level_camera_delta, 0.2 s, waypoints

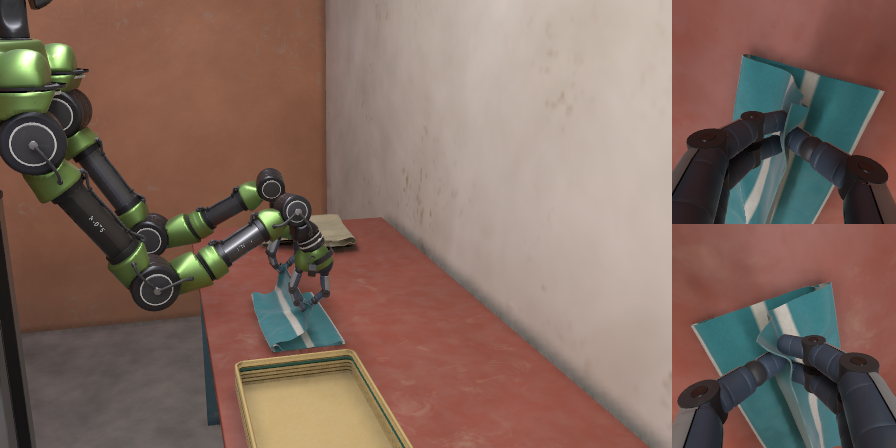R -75 637 1520, -20 98 0, -98 -20 -7, 0, tips 0 -7 142, 12 3 144, -12 3 144. L -150 638 1779, -18 98 -10, 90 21 40, 0, tips 0 6 142, 12 -4 144, -12 -6 145. Base. Camera 1539, 0 28 96, 100 0 0

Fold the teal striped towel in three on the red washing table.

R523524506499500510500t500514493i500489495m500488494 L522524506496500509500t500486492i500511495m500513493
